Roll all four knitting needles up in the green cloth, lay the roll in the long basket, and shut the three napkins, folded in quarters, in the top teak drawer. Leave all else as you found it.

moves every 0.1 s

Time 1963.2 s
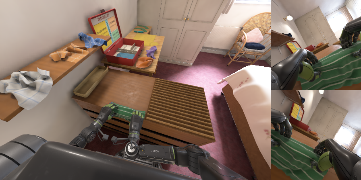C550 R498652315499573568524434571032t515523624i521569625m504571626r488570622l473570609e569624253 L464652325543569558478571433030t515475624i521430625m504430625r487430622l472432609e402612221 E512550

R500502498505500498500t500501500i500498500m500497500r500498499l500501500 L500502498504500499500t500499500l500501500
R500502497506500498500i500499500m500499500r500494499l500497500 L500502498505500498500m500501500r500501500l500502500
R500502497507500498500t500501500i500498500m500497500r500498500l500501500 L500502498505500498500t500499500i500501500
R500503497507500498500i500499500m500499500r500495500l500496500 L500501498505500498500t500499500m500501500
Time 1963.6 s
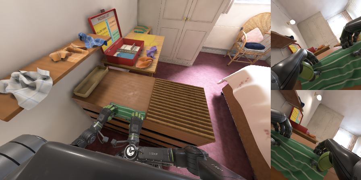C550 R498653314501567574521428566030t515524624i521568625m504570626r488569622l473568609e567625252 L464653325544564563479575438029t515474624i521431625m504430625r487430622l472433609e402612221 E512550

R500503497507500498500t500501500i500498500m500497500r500498500l500499500 L500501498506500498500
R500502497507500498500i500499500m500498499r500494499l500496500e495500502 L500501499506500498500t500499500i500501500m500501500l501502500
R500502497506500498500r500498499 L501501499505500498500m500501500r500502499
R500501498505500499500t500501500r500498499 L501501498504500499500t500499500m500501500
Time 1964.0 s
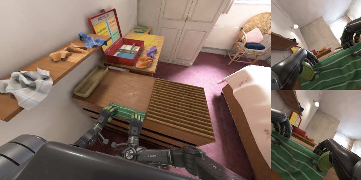C550 R498653313503558581518420557028t515525624i521567625m504568625r487567622l473565609e566625252 L464653324546556568482581445027t515473624i521432625m504431625r487431622l473434610e402612222 E512550

R500501499505500499500 L500501498504500499500m500501500
R500501499505500499500 L500501499503500499500t500499500i500501500m500501500l500502500
R500500499504500499500l500499500 L501501499503500499500r501500500
R500500499503500499500i500499500m500499500 L501501499503500499500t500499500m500502500
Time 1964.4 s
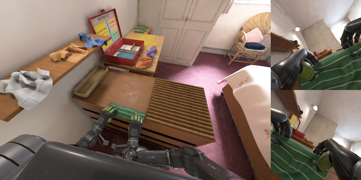C550 R497653312504553585517416551027t515525624i521567625m504568625r487566621l473564609e564625252 L464653323547552571483585450025t516473624i521433625m504432626r488432621l472434610e402613223 E512550

R500500499503500499500 L500501500502500499500
Rt500501500 L500500500501500499500t499499500i500501500l500502499
Ll500503499
Lt500499500
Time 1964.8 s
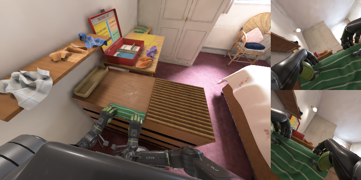C550 R497653312505551586516415550025t515526624i521566625m504567625r487566621l473563609e564625252 L464653323547550572484586451024t515472624i521434625m504432626r488432621l472435609e403613223 E512550

Rm500499500 Lt500499500i500501500
Rl500499500 Lm500502500
R501500501i500499500 Lt500499500
Rt500501500 Lm500502499l500503500
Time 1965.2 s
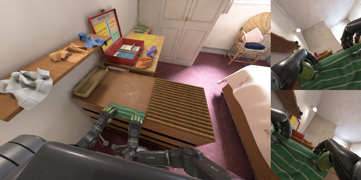C550 R497653312505551586516415550025t515526624i521565625m504566625r487566621l473563609e564625252 L464653323547550572484586451022t515471624i521435625m504433626r488432621l472435609e402613223 E512550

Lt500499500i500501500
Rt500503500i500498500m500499500 Lt500497499i500502500m500503499
Rt500510498i500495499m500497500 Lt501490497i500505499m500504499
Rt501517495i500490497m500494499r500498500l500499500 Lt501483494i500509497m500506498r500502500
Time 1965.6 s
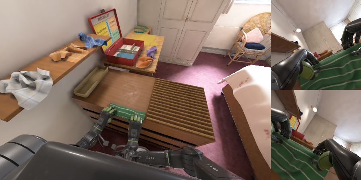C550 R497653312505551586516415549016t516533623i521564625m504565625r487566621l473562609e564625252 L464653323547550572484586451014t516465623i521438625m504434625r488432621l472436609e402613223 E512550

Rt502520493i500488496m500493498l500498500 Lt502481493i500510497m500507498
Ri500489497m500493498r500498499l500498500 Lm500507498r500502499
Rt500507498r500498499l500498500 L501501501r500502499l500502500
R501502501 Ll500503500
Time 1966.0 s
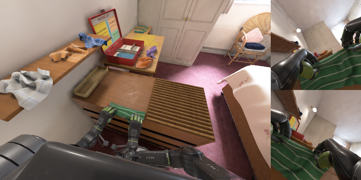C550 R497652312505550586516414549000t517546619i521559624m504562625r487563621l473560609e564625252 L464653323547550573484586451012t515462622i522436626m504435625r488434621l472436610e402613223 E512550

R501502501i499491497m500494498l500498500 Lt502485495i499512496m500507498
R501502501l500498500
Rt500503500i499492498m500494499 L501501501t503484494i499512496m500507498
Lt503483493l500503499
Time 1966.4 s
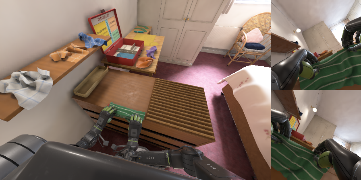C550 R497652312505550586516414549000t516545620i520559625m504562625r487563620l473558609e564625252 L464653323547550573484586451011t514463623i521437625m504436625r488435621l473437610e402613223 E512550

R501502501r500500501l500499500 L501501501i499512496
Ri500491497m501493498l500498500
R501502501 L501500500l500502500
Rt500502500i500492498r500499500
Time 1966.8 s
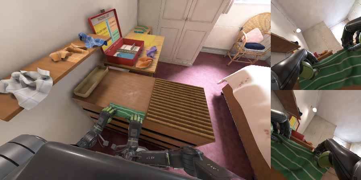C550 R497652312505550586516414549000t516545621i521559625m504561626r487563621l473556609e564625252 L464653323547550573484586451011t514463623i521437625m504436625r488435621l473437609e402613223 E512550

Rt500502499i500492498l500499500 Lm500507498
Rm500494498r500499500
Rt500502500l500499500
Rt500501500i499494498 L501501501
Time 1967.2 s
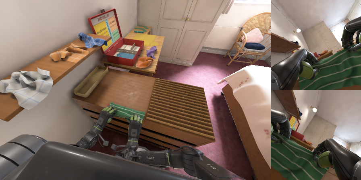C550 R497652312505550586516414549001t515543622i521557625m504561626r487562621l473555609e564625252 L464652323547550573484586451011t514463622i521437625m504437625r488435621l473437610e402613223 E512550

Rt500499501i499496499m500495499
Rt500499500l499499500
Ri500496499
Rt501502500i500496499l500499500
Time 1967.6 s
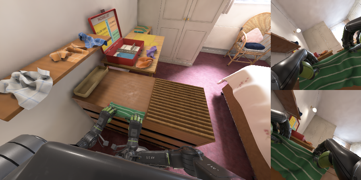C550 R497652312505550586516414549003t515541622i521556625m504561627r487562621l472554609e564625252 L464653323547550573484586451011t514463623i521437625m504437625r488435621l473437610e402613223 E512550

Rt501501500
hold
Rt500502500m501494498l500499500 Lt503483494
Lt502484494
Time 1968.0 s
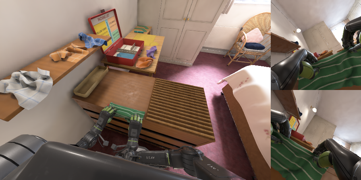C550 R497652312505550586516414549002t515541623i521557625m504560626r487562621l473553609e564625252 L464652323547550573484586451009t515461622i521437625m504437625r488435620l473437610e402613223 E512550

R501502501498500500500t500502499 L501499501t502484494
R501500501t500503499i500495499m500494498l500499500 L501498501498500500500
R501499502498500501500t501504499m500493498r500499500 L501497501m500506498l500502499
R501497501498500501500t501505498i500495498 L501496501498500501500i500512496
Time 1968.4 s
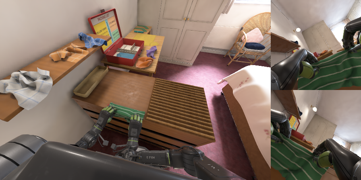C550 R497651312504552585517415550001t515541623i521555625m504559626r487561621l473552609e564625252 L464652323547551572484585450006t515460622i521438625m504440625r488435620l473438609e402612222 E512550

R501496501498500501500t501507498i500494498m500493498 L501495501498500501500
R501496501498500501500t501509497i499493498r500499500l500499500 L501494501498500501500
R501495501498500501500t501510497m500495498 L501494501t501493497i499508498m500501499r500499501l499500500
R501494501498500500500t501512496i499492497m500495498r500499500 L501494501498500500500t501497499i499505499m500499500
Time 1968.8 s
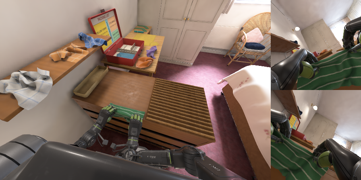C550 R497649312504554584518417553000t515541623i521555626m504555625r487560621l473552609e565625252 L464650323546554570483583448004t515460622i521439625m504442624r488434621l473439609e402612221 E512550

R501495501498500500500t501513495i500490496m500495498r500499500l500499500 L501494501498500500500
R501495501498500501500t502514494r500498500 L501494501498500501500r500501500
R501495501t502515494i499489496m501495498 L501495501t501495499i500505499
R501496501499500501500t502516494r500498499 L501496501499500500500t501493498i500506498m500501500
